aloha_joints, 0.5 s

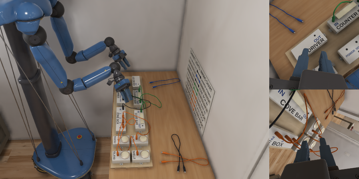R joints -18 10 100 -51 -94 -52, 555 -245 179, 37 -70 -61, 69 -24 69, 25. L joints -2 2 118 12 -85 -46, 548 148 180, 55 -24 -80, -69 -67 -28, 25. Torso joints 788. Base. Camera 548 -1321 1059, 3 80 -60, 100 -4 1
[-0.042, 0.039, 2.060, 0.216, -1.487, -0.795, 0.27, -0.312, 0.176, 1.748, -0.895, -1.648, -0.901, 0.27, 0.788, 0.000, 0.000, 0.000]

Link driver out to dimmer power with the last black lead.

[-0.023, 0.082, 2.128, 0.029, -1.732, -0.876, 0.27, -0.216, 0.485, 1.250, -1.044, -1.870, -1.290, 0.27, 0.788, 0.000, 0.000, 0.000]
